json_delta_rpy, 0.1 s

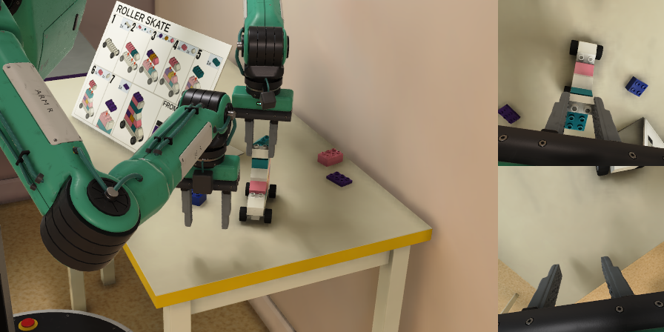R 417 -128 72, 1 1 -100, 100 -1 1, 54. L 496 49 128, -1 1 -100, -100 1 1, 31. Base. Camera 585 -1294 799, -7 88 -47, 100 10 3

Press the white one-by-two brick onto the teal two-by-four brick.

{"left": {"position": {"x": 0.0, "y": -0.1, "z": -3.7}, "grip": 0.00}}
